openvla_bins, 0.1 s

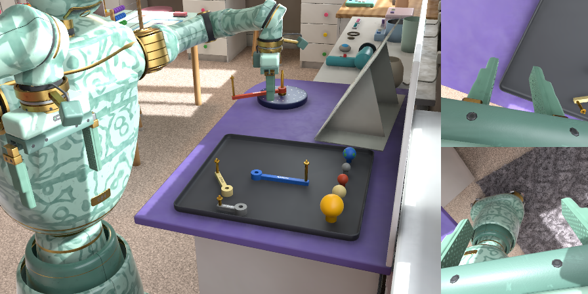R -231 48 741, 5 88 47, -60 40 -70, 110. L 138 -149 1381, 6 88 47, -14 47 -87, 40. Base. Camera 671, -5 -88 -47

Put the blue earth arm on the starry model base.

128 128 128 128 128 128 255 124 137 112 128 130 130 93 128 128 128
